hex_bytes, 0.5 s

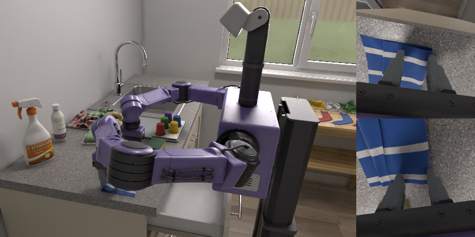R -164 619 1012, 0 100 1, -97 0 23, 40. L -211 619 812, 1 100 0, -97 1 23, 40. Base. Camera 1555, 2 41 91, 100 -4 0

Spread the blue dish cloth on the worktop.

8057F783280080080093A8007FF83180080080092D800800800
